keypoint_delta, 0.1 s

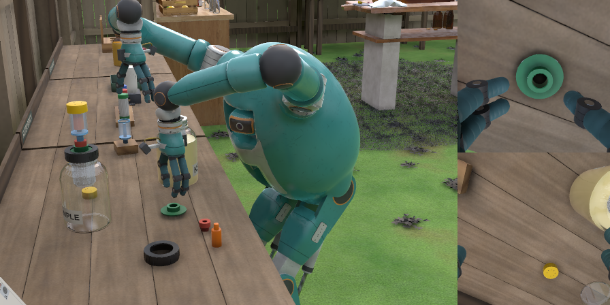R -281 412 1715, 0 100 -1, 72 0 -70, 126, tips 0 -75 145, 12 74 146, -12 74 146. L -150 580 1408, 0 100 -1, -51 0 86, 51, tips 0 37 146, 12 -31 147, -12 -31 147. Base. Camera 657, -1 33 94, 100 2 0

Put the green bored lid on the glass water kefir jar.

R461503530499500500499502500t500499500i500500500m500499500 L498515502504499493495500508t500495500i500503499m500503499 B500500500
